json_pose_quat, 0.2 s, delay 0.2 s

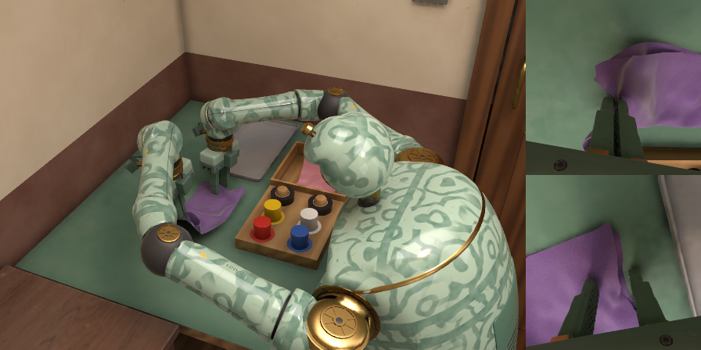R 654 -214 15, 1 10 -100, -8 -99 -10, 33. L 637 -14 88, -1 -13 -99, 1 -99 13, 3. Base. Camera -38 807 955, 39 -70 -59, -88 -47 -3
{"right": {"position": [0.654, -0.214, 0.015], "rotation": [0.050, -0.998, 0.038, -0.005], "gripper": 0.033}, "left": {"position": [0.637, -0.014, 0.088], "rotation": [0.065, 0.998, 0.005, -0.007], "gripper": 0.003}, "base": [0.000, 0.000, 0.000]}

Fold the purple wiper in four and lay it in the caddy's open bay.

{"right": {"position": [0.654, -0.209, 0.008], "rotation": [0.051, -0.998, 0.038, -0.004]}, "left": {"position": [0.638, -0.014, 0.087], "gripper": 0.000}}
